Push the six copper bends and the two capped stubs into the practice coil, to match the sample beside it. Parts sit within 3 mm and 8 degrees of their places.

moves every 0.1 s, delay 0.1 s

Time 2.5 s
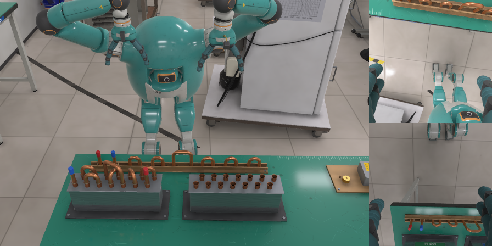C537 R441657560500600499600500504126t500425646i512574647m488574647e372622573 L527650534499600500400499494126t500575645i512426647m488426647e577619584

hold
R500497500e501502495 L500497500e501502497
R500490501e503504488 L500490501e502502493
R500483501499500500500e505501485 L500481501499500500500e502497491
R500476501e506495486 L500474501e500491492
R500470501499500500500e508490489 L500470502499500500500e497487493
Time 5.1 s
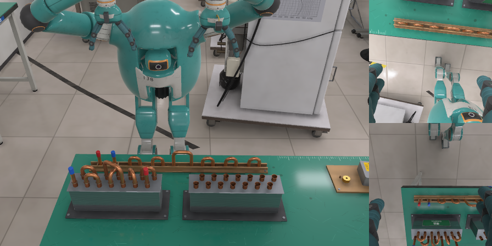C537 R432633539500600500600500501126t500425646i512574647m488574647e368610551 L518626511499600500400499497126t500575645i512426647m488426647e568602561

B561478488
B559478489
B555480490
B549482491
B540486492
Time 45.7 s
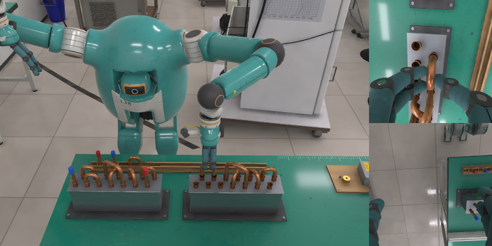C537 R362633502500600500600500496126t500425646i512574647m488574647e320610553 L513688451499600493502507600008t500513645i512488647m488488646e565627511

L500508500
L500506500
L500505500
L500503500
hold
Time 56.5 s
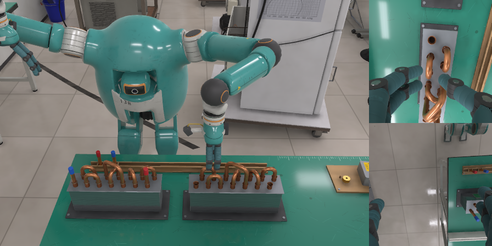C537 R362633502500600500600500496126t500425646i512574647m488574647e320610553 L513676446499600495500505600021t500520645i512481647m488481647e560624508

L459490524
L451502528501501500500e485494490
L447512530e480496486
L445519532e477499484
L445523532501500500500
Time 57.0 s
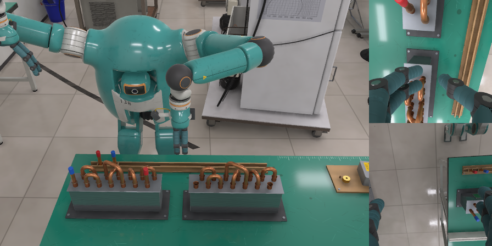C537 R362633502500600500600500496126t500425646i512574647m488574647e320610553 L487678461500600496501504600021t500520645i512481647m488481647e551621502

L446523531502501500500
L446527531
L446525531
L446525531501501501500e457508482
L447525531e453508484
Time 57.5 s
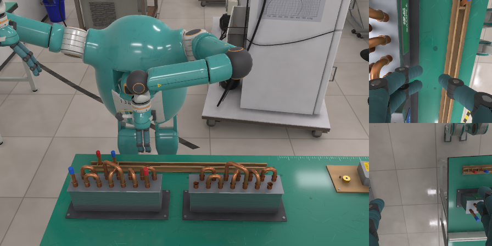C537 R362633502500600500600500496126t500425646i512574647m488574647e320610553 L460690477501600498502502600021t500520645i512481647m488481647e536625493

L447526531e449511486
L447527530501500500500e447514489
L454525526e452514494
L465523520e464513497
L479517512
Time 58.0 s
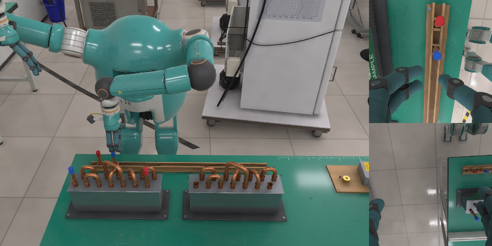C537 R361633502500600500600500496126t500425646i512574647m488574647e320610553 L432705493501600500502500600021t500520645i512481647m488481647e505632486

L492508505501501501500
hold
hold
hold
L499509500499500500500
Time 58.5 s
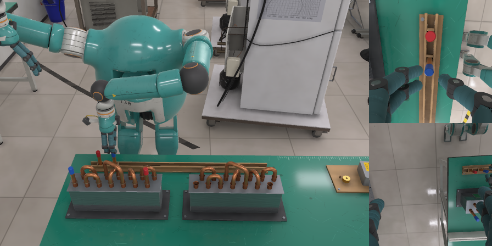C537 R362633502500600500600500496126t500425646i512574647m488574647e320610553 L430707495500600500503500600021t500520645i512481647m488481647e503633486

L499517501
L500517501
L500512500
L500507500
hold
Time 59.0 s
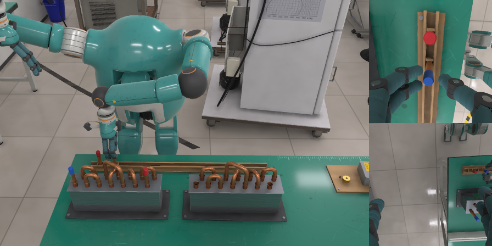C537 R362633502500600500600500496126t500425646i512574647m488574647e320610553 L430714495500600500503500600021t500520645i512481647m488481647e502637486

hold
Lt500496500i500505500m500504500
Lt500495500i500506500m500505500
Lt500495500i500506500m500505500
Lt500495500i500506499m500505500
Lt500495500i500506499m500505500
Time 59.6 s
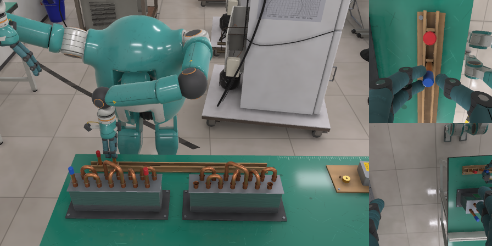C537 R362633502500600500600500496126t500425646i512574647m488574647e320610553 L430714495500600500503500600010t500514645i512487647m488486647e502638486

Lt500495500i500506500m500505500
Lt500500499i500501500m500505500
Lt500497499i500502499m500502499
Lt500493496i500505497m500505497
Lt500489496i500507497m500506497
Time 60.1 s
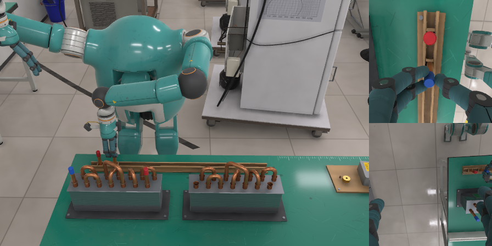C537 R362633502500600500600500496126t500425646i512574647m488574647e320610553 L430714495500600500503500600006t500513646i512490647m488489647e502638486

Lt500492497i500505498m500505498
hold
Li500505498
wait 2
L501486500t500492497i500506498m500506498
L503472498
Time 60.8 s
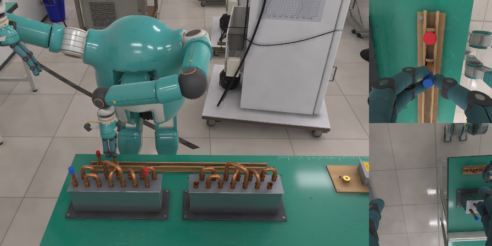C537 R362633502500600500600500496126t500425646i512574647m488574647e320610553 L430714495500600500503500600004t500511645i512490646m488490646e502638486

L515463489i500507497
L529463481e533477504
L540465473e543479506
L546468468499500500500e547483509
L550472466t500491496m500506497e548488511
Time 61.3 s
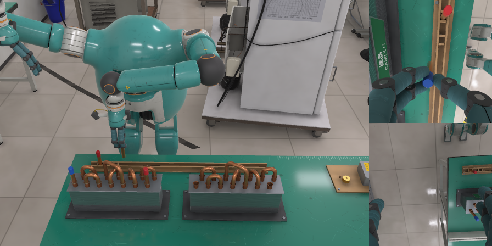C537 R362633502500600500600500496126t500425646i512574647m488574647e320610553 L443695486500600499503501600004t500511645i512490646m488490646e515627487

L551473466i500508497e545489514
L552476466499500499500m500507497
L551476465
L552478464499500500500
L552479464499500500500
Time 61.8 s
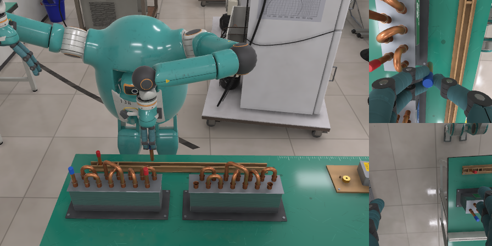C537 R362633502500600500600500496126t500425646i512574647m488574647e320610553 L474680464499600497503503600003t500511645i512491646m488490646e543622497

L553482464
L553486464499500499500e519496513
L548495467
L540505473
L526517482499500500500
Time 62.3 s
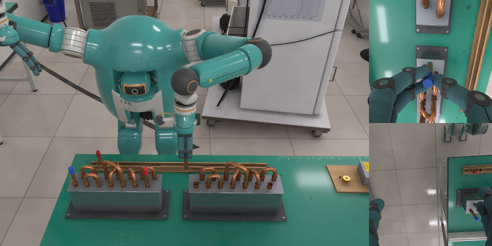C537 R362633502500600500600500496126t500425646i512574647m488574647e320610553 L498674448499600496503504600003t500511645i512491646m488490646e552622502

L513522490
L504516497
L501506500499500499500
hold
hold
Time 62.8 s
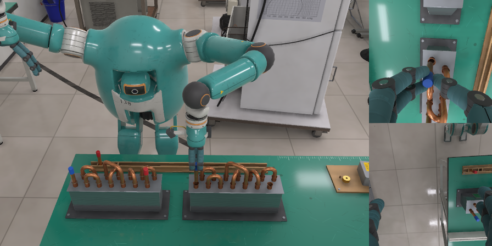C537 R362633502500600500600500496126t500425646i512574647m488574647e320610553 L504681444500600494503506600003t500511645i512491646m488490646e555626503

L500502500501500500500
L500505500503500501500
L500509500
L499510500
L499509501
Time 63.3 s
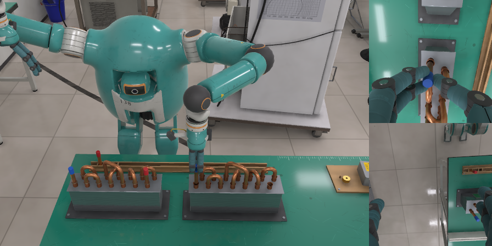C537 R362633502500600500600500496126t500425646i512574647m488574647e320610553 L504685444499600497503503600003t500511645i512491646m488490646e554627502

L500508501
L500507500
L500505500
hold
L500501500
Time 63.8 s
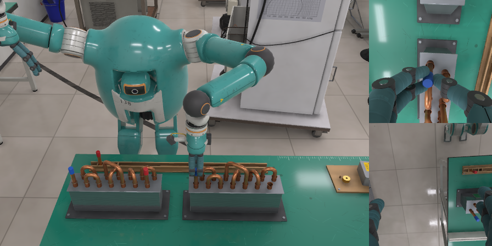C537 R362633502500600500600500496126t500425646i512574647m488574647e320610553 L503688444499600497503503600003t500511645i512491646m488490646e555629502

Li500509496m500506498
hold
Lt500493497i500507497m500505498
Lt500498499i500502499m500502499
Lt500501500i500499500m500499500
Lt500502500i500498500m500498500
Lt500503500i500496500m500496500
Lt500504500i500495500m500495500
Lt500507500i500492500m500492500
Lt500505500m500494500
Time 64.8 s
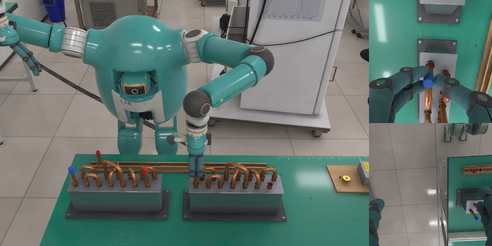C537 R362633502500600500600500496126t500425646i512574647m488574647e320610553 L503688444499600497503503600010t500514645i512487646m488487646e555629502

Li500496500
hold
L500498500
L499485500
L497472502
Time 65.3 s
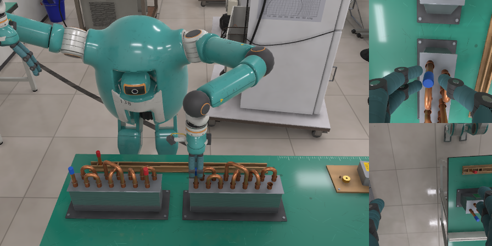C537 R362633502500600500600500496126t500425646i512574647m488574647e320610553 L503687444499600497503503600021t500519645i512481646m488481646e555629502

L490467506e494482501
L481470511
L467479518
L456490525
L449501529
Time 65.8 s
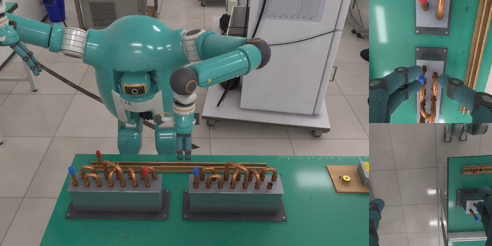C537 R362633502500600500600500496126t500425646i512574647m488574647e320610553 L490672452499600497503503600021t500519645i512481646m488481646e549621500

L446510531501500500500
L445516531e471501485
L446519531e467501485
L446521531501500500500e463502485
L447522531e459505485
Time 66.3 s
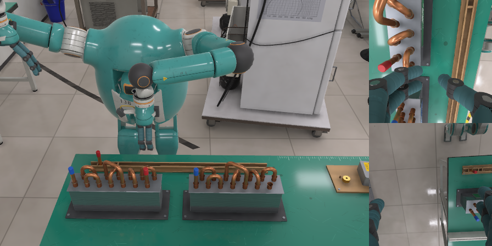C537 R362633502500600500600500496126t500425646i512574647m488574647e320610553 L461681469500600498503502600021t500519645i512481646m488481646e533621493

L446521530e456506487
L446521530e452508489
L447523530e451509492
L447525530e449511495
L449527529501500500500e449514498
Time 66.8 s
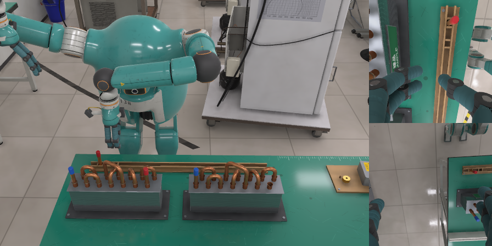C537 R362633502500600500600500496126t500425646i512574647m488574647e320610553 L435692484500600499503501600021t500519645i512481646m488481646e512624488

L453531527e451517501
L466531520
L479526512
L491516505
hold
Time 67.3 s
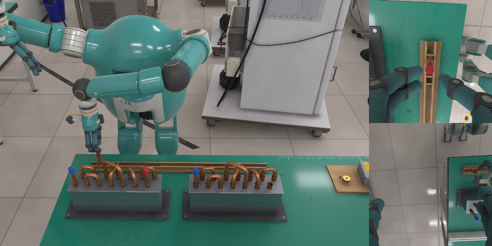C537 R362633502500600500600500496126t500425646i512574647m488574647e320610553 L416707495501600500503500600021t500519645i512481646m488481646e489634488

L500500500500500501500
hold
L500501500
L501509500
L501517501
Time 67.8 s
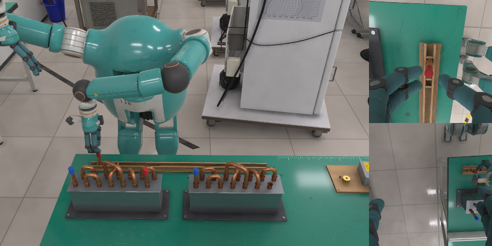C537 R362633502500600500600500496126t500425646i512574647m488574647e320610553 L416708495500600500503500600021t500519645i512481646m488481646e489635488

L501517501
L500512500
L500506500
hold
L500500500
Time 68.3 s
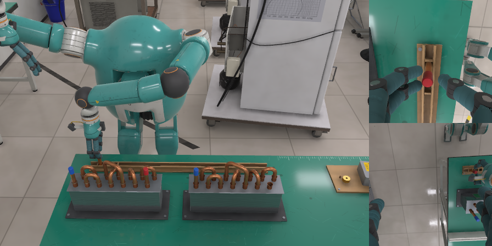C537 R362633502500600500600500496126t500425646i512574647m488574647e320610553 L416714496500600500503500600021t500519645i512481646m488481646e489638488

Lt500496500i500504500m500504500
hold
Lt500496500i500504500
Lt500496500i500504500m500504500
Lt500496500i500504500m500504500
Lt500496500i500504500m500504500
Lt500496500i500505500m500504500
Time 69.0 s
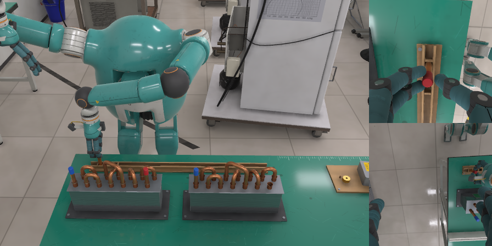C537 R362633502500600500600500496126t500425646i512574647m488574647e320610553 L416714496500600500503500600010t500513645i512487646m488486646e489638488

Lt500501500i500505500m500504500
Lt500498499i500501499m500501499
Lt500494497i500503498m500503498
Lt500489495i500505497m500505497
Lt500489495i500507497m500506497
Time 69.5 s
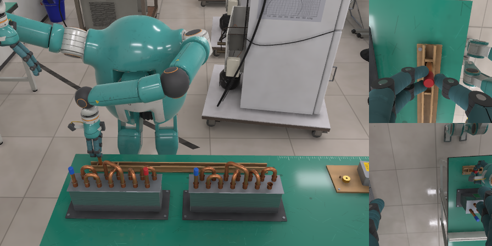C537 R362633502500600500600500496126t500425646i512574647m488574647e320610553 L416714496500600500503500600006t500512645i512489646m488488646e489638488

Lt500491496m500507498
hold
Lt500492497
Lm500506498
hold
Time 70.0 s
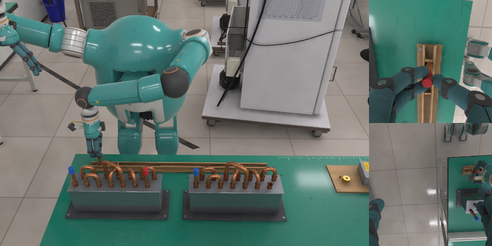C537 R362633502500600500600500496126t500425646i512574647m488574647e320610553 L416714496500600500503500600004t500510644i512489646m488490646e489638488

L500492500500499500500
L501477500
L505464498e509476501
L513457496
L524455492
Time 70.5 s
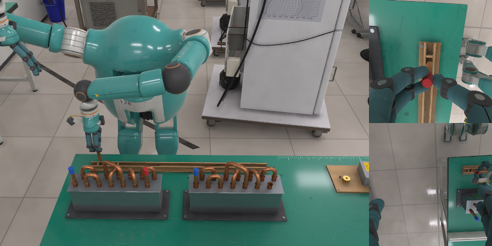C537 R362633502500600500600500496126t500425646i512574647m488574647e320610553 L417705495500600500502500600004t500510644i512489646m488490646e491633488

L536457487
L547463483500500500500
L554470481
L558475479e557488508
L559480479e556491512
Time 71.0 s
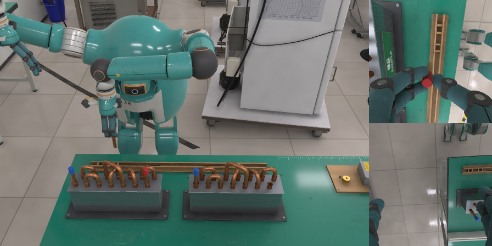C537 R362633502500600500600500496126t500425646i512574647m488574647e320610553 L440683487499600499502501600004t500510644i512489646m488490646e520620490

L560482479499500499500e555493516
L560483479e553496519
L561484478e551498522
L561484478e545498524
L561484478
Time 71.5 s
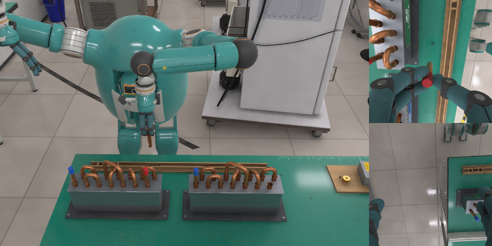C537 R362633502500600500600500496126t500425646i512574647m488574647e320610553 L473673475499600498503502600004t500510644i512489646m488490646e548618500

L561483478
L560484478499500500500
L560484478
L561484478
L561484478e517499520
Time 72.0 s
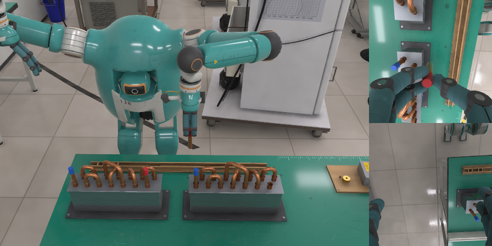C537 R362633502500600500600500496126t500425646i512574647m488574647e320610553 L506664462499600497503503600004t500510644i512489646m488490646e564619514

L560484478499501499500e512497516
L560486478e509498512
L561491478
L559498478
L553508480
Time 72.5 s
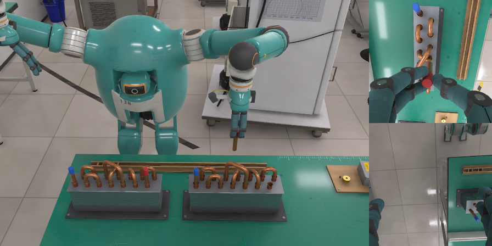C537 R362633502500600500600500496126t500425646i512574647m488574647e320610553 L539658450499600496503504600004t500510644i512489646m488490646e569620519

L545517483499500499500
L535528487
L525539491
L516543494
L508539497e505509503
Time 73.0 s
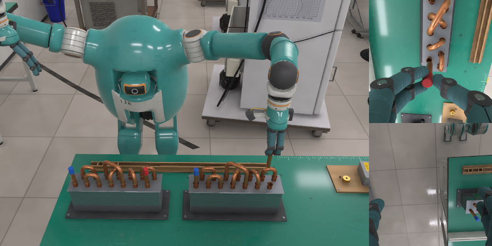C537 R362633502500600500600500496126t500425646i512574647m488574647e320610553 L559672443499600496503504600004t500510644i512489646m488490646e571627519

L503527499
L500511500
hold
hold
L500500500
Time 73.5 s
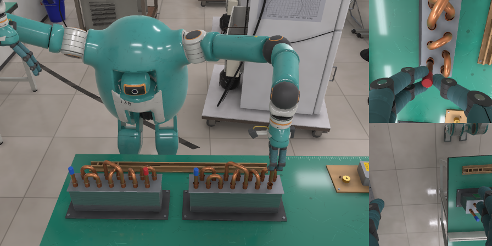C537 R362633502500600500600500496126t500425646i512574647m488574647e320610553 L560681442500600495503505600004t500510644i512489646m488490646e572628519

L500502500
L500504499501500500500i500508497m500506497
L500507499
L500509500
L500509500
L501508500
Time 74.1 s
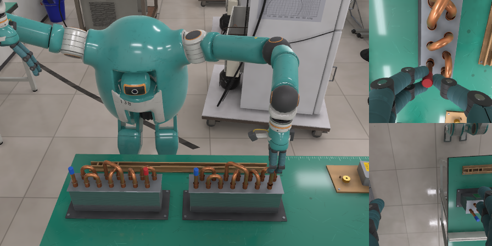C537 R362633502500600500600500496126t500425646i512574647m488574647e320610553 L560685442500600496503504600003t500510644i512490646m488490645e572629519

L500507500
L500506500
L500504500
hold
hold
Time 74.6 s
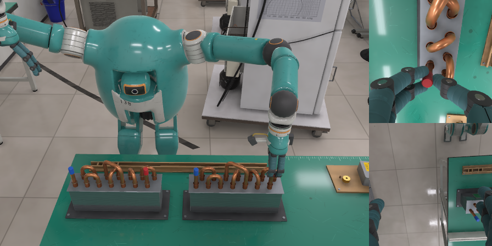C537 R362633502500600500600500496126t500425646i512574647m488574647e320610553 L561688442500600496503504600003t500510644i512490646m488490645e572630519

hold
Lt500496499i500504499m500503499
Lt500499500i500501500m500501500
Lt500501500i500498500m500498500
Lt500503500i500497500m500497500
Lt500504500i500496500m500496500
Lt500507500i500494500m500494500
Lm500494500
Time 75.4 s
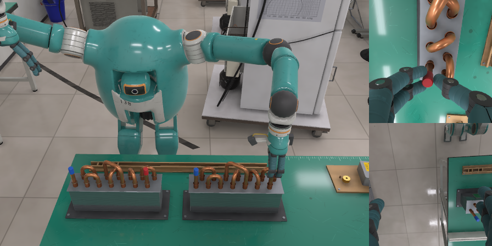C537 R362633502500600500600500496126t500425646i512574647m488574647e320610553 L561688442500600496503504600011t500514645i512486646m488486646e572630519

Lm500496500
Lt500502500m500498501
hold
L500492500
L500479500
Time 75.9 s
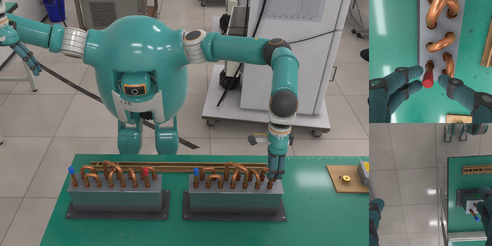C537 R362633502500600500600500496126t500425646i512574647m488574647e320610553 L561686442500600497503503600021t500519645i512482646m488481647e572630519

L500466502
L500459507501500500500
L500461517t500509500i500491500m500491500
L500467528502500500500t500515500i500485500m500486500
L501477537
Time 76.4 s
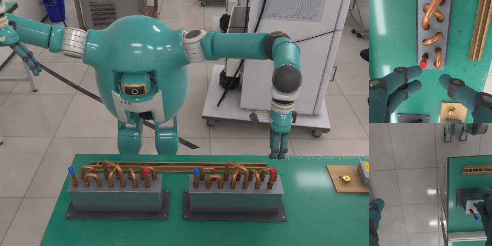C537 R362633502500600500600500496126t500425646i512574647m488574647e320610553 L561667449500600498503502600034t500526645i512475647m488475647e574624523

L501486542502500500500t500508500
L501493542e515492535
L501496538i500499500
L500497527
L500500512
